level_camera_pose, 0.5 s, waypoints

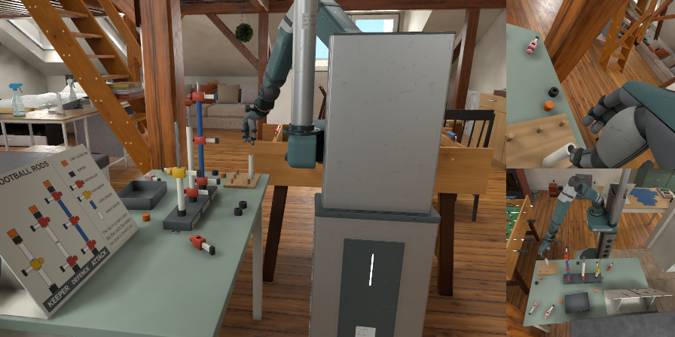R -15 321 1490, -5 100 0, -46 -2 89, 33, tips 15 23 124, 21 71 126, 4 71 125. Base. Camera 504, 0 28 96, 100 0 0
R496580623495600500454498589033t500500500i500500500m500500500 B500500500

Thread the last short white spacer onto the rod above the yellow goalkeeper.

R497584626500600501450500587034i500499500m500499500
